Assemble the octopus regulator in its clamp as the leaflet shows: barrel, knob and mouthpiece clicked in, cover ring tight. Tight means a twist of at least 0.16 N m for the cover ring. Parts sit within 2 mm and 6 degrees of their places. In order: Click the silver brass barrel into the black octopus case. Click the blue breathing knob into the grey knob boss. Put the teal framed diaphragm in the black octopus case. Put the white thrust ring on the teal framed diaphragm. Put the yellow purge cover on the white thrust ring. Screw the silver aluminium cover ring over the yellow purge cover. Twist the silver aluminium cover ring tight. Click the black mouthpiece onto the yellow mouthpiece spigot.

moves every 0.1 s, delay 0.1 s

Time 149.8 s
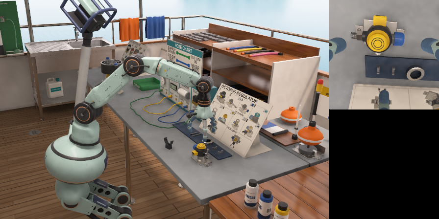C523 R547686623503600500495500600112t500435646i555532646m445532647e465607646

R505498529495485483500t500507500i489494500m511494500
R506502531495484484500t500508500i490494500m510494500
R507507531495483487500t500508500i491495500m510494500
R507510530495483492500t500508500i496497500m504497500
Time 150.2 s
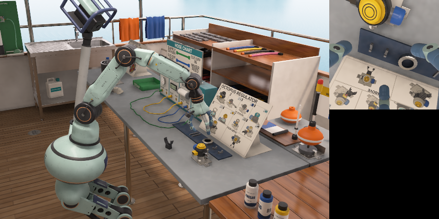C523 R550686636528596496473511596089t500443647i543525646m457525647e454597654

R508513531496483497500t500508500i496498500m504497500
R509515532497482502500t500509500
R509519531497482506500t500499500i496498500m504498500
R509521528497482508500t500503500i492495499m508496499
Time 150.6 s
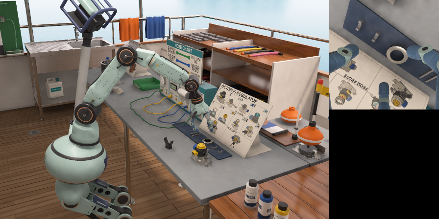C523 R554692649530595499449518584075t500453647i538522646m461522647e454597658

R507520523498484508500i499499500m502499500
R505517518498488507500t500507499i496497499m505498499
R503512512499492505500t500501500i503501500m498501500
R502507506500495503500t500502500i504502500m497502500
